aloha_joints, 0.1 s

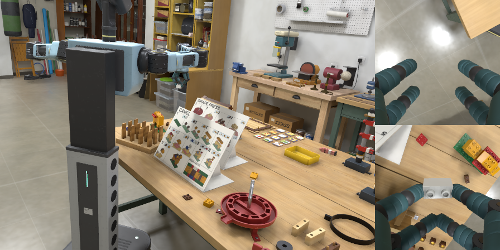R joints 92 34 -88 71 90 -93 -42, 578 -200 1100, 0 -1 -100, 19 98 -1, 25, tips 19 -20 130, 19 21 131, -19 4 125, -19 -6 125. L joints 66 78 -77 112 81 -82 58, 421 354 998, 0 0 -100, -92 -39 0, 45, tips 18 30 131, 19 -31 131, -19 -30 131, -19 30 131. Torso joints 808. Base. Camera -1271 -732 1501, 92 23 -33, 27 -96 7
[1.157, 1.353, -1.348, 1.958, 1.415, -1.431, 1.007, 0.40, 0.018, 0.030, 0.131, 0.019, -0.031, 0.131, -0.019, -0.030, 0.131, -0.019, 0.030, 0.131, 1.605, 0.589, -1.544, 1.239, 1.578, -1.620, -0.728, 0.22, 0.019, -0.020, 0.130, 0.019, 0.021, 0.131, -0.019, 0.004, 0.125, -0.019, -0.006, 0.125, 0.808, 0.000, 0.000, 0.000]

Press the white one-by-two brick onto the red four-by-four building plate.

[1.158, 1.356, -1.347, 1.972, 1.414, -1.434, 1.017, 0.40, 0.018, 0.031, 0.131, 0.019, -0.031, 0.131, -0.019, -0.030, 0.131, -0.019, 0.030, 0.131, 1.606, 0.603, -1.543, 1.256, 1.579, -1.620, -0.725, 0.08, 0.019, 0.007, 0.118, 0.018, -0.022, 0.103, -0.019, -0.019, 0.110, -0.019, 0.017, 0.110, 0.808, 0.021, 0.039, 0.052]
